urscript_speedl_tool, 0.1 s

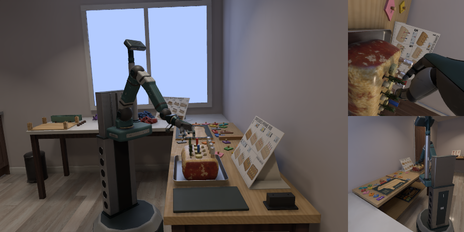R 77 390 1379, 14 47 -87, 99 0 15, 13, tips 15 27 125, 15 67 126, 7 42 73. Base. Camera 559, -1 19 98, 100 3 0

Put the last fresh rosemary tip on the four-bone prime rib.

speedl(in_tool([-0.110, -0.005, -0.050, 0.00, 0.00, 0.00]), a=5)
rq_move(158)
set_thumb([0.000, -0.063, 0.000])
set_index([0.000, 0.060, 0.000])
set_middle([0.000, 0.008, 0.014])
set_base([0.000, 0.000, 0.00])
